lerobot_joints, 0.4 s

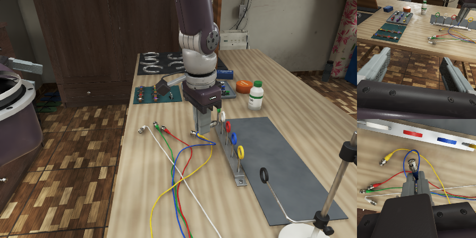R joints 8 45 20 98 1 10 19, 461 -247 88, 10 -1 -99, -47 -88 -4, 8. L joints 64 46 41 123 -92 -68 142, 302 211 175, 73 -60 -32, -66 -74 -11, 94. Torso joints 771. Camera 1 -507 423, 70 51 -51, 58 -81 -1
{"right_j1.pos": 8.5, "right_j2.pos": 45.4, "right_j3.pos": 20.0, "right_j4.pos": 98.2, "right_j5.pos": 0.8, "right_j6.pos": 10.5, "right_j7.pos": 18.9, "right_grip.pos": 9, "left_j1.pos": 63.6, "left_j2.pos": 46.1, "left_j3.pos": 40.6, "left_j4.pos": 122.5, "left_j5.pos": -92.0, "left_j6.pos": -67.7, "left_j7.pos": 142.4, "left_grip.pos": 100, "t1.pos": 771.2}

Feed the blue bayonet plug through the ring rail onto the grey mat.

{"right_j1.pos": 13.2, "right_j2.pos": 50.2, "right_j3.pos": 16.7, "right_j4.pos": 92.4, "right_j5.pos": -0.1, "right_j6.pos": 24.1, "right_j7.pos": 34.7, "right_grip.pos": 0, "left_j1.pos": 63.4, "left_j2.pos": 46.0, "left_j3.pos": 40.6, "left_j4.pos": 122.5, "left_j5.pos": -91.8, "left_j6.pos": -67.8, "left_j7.pos": 142.4, "left_grip.pos": 100, "t1.pos": 771.2}
